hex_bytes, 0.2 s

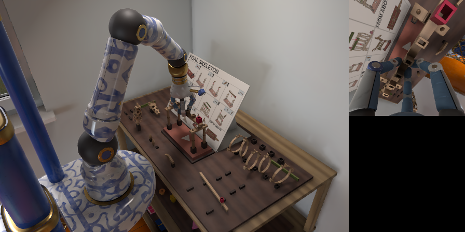R 0 654 964, 6 100 2, -85 6 -51, 15, tips 0 -20 147, 11 8 144, -10 8 145. Base. Camera 833, -3 57 82, 100 6 0

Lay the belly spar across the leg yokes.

7F180D8398257D9803FF4800800800800800800800800800800800800
